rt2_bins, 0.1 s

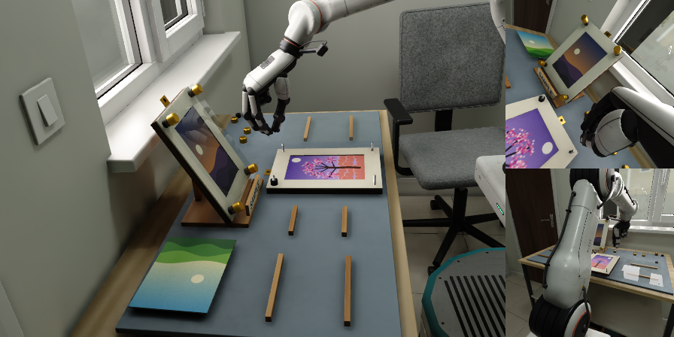R 741 -28 114, 0 1 -100, 94 35 0, 5, tips 22 52 177, 33 76 177, 9 83 179, -14 61 80, -31 59 73. Base. Camera 631 1179 632, 12 -88 -47, -99 -8 -10

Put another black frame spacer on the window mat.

0 122 125 127 128 128 122 255 128 128 128 128 128 128 128 128 128 128 128 128 128 128 128 128 128 128
